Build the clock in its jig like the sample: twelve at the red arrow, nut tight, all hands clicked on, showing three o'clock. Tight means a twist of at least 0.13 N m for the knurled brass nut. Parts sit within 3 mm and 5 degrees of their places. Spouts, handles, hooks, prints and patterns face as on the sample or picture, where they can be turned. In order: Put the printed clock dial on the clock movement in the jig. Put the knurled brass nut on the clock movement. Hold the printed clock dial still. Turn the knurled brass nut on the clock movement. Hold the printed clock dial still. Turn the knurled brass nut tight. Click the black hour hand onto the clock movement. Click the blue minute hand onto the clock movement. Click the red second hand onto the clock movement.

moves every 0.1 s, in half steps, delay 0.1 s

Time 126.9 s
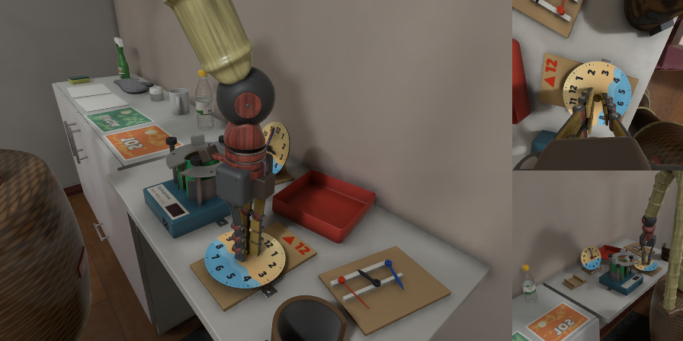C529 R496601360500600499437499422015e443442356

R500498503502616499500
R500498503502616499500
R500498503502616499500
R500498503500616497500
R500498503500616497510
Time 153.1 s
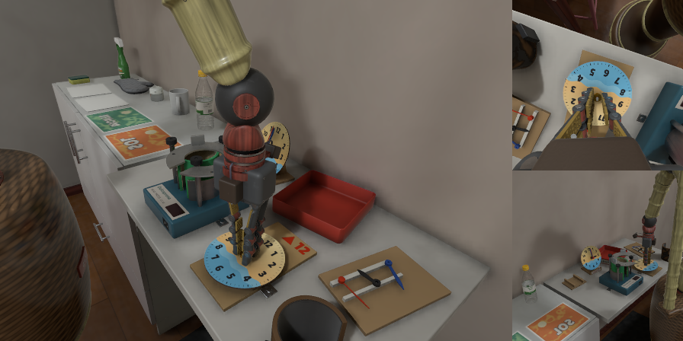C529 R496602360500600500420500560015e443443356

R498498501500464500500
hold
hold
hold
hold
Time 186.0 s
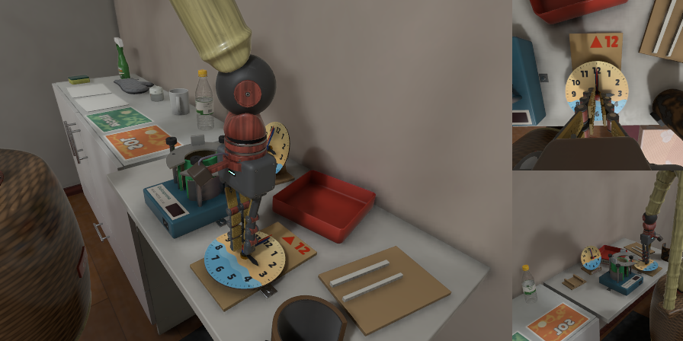C529 R497597360500600500565500424012e440440355

hold
hold
R496496501500500500503
R496494501
R498488501500500500510
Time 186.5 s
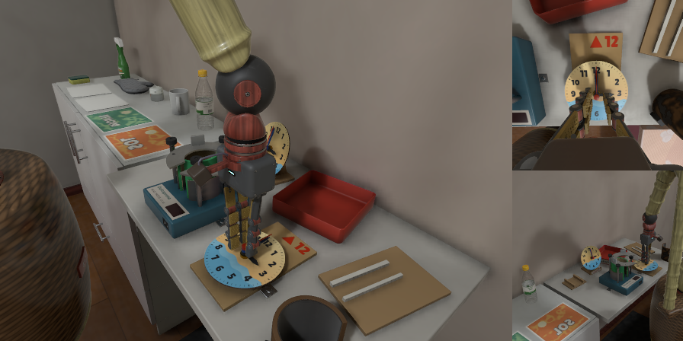C529 R496597360500600500565500424023e440440355

R498472501
R498452501500500500523
R498426501
R498412501500500500520
R500418503
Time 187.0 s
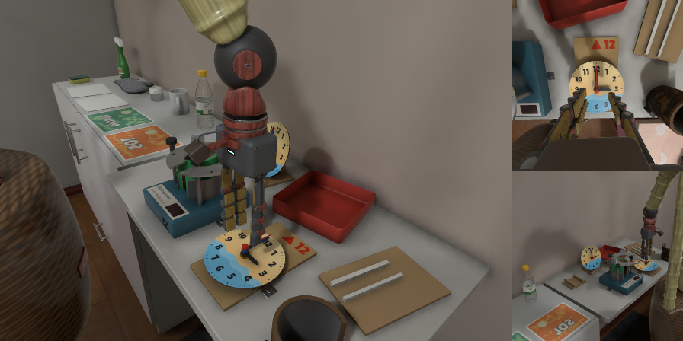C529 R497586360500600500565500424050e434435355

R497438503500500500505
R498464501
R498482501
hold
R500496503
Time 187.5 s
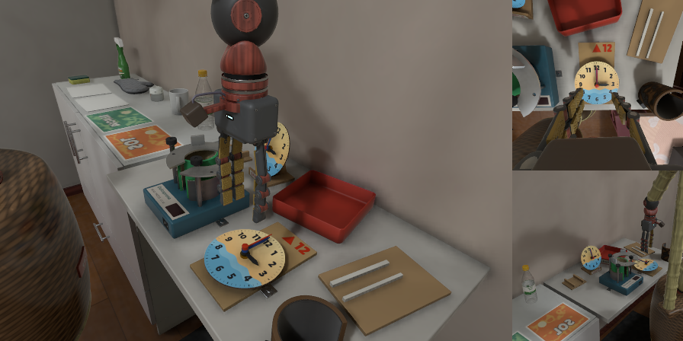C529 R496575360500600500565500424060e426429354

hold
hold
hold
hold
hold
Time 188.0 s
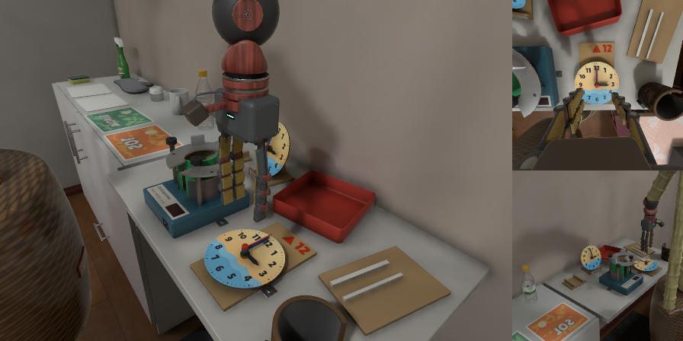C529 R497575360500600500565500424060e426429354

hold
hold
hold
hold
hold
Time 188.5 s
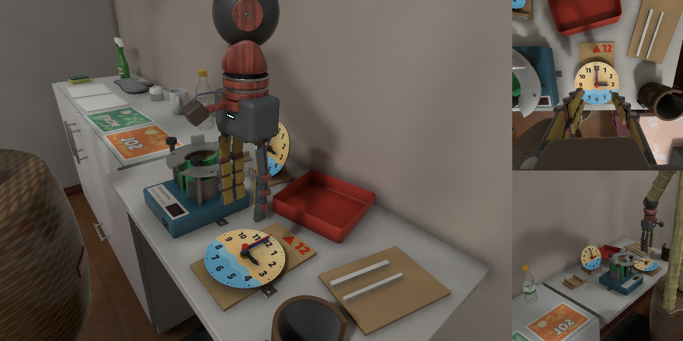C529 R497575360500600500565500424060e426429354

done
